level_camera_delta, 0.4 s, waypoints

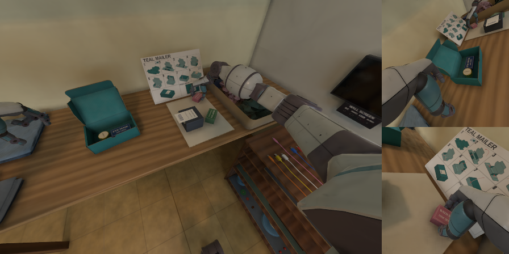R 54 559 779, -1 100 0, -86 0 51, 47, tips 22 27 153, 29 94 154, 5 94 154. L -615 387 315, -4 100 7, -32 5 -95, 50, tips 21 -10 153, 21 -106 155, 9 -54 93. Base. Camera 592, 0 76 65, 100 0 0

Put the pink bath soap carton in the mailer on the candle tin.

R484413487500500500485t500516497i500491499m500492498 L500500500t500499500i501500500m500500500 B500500500
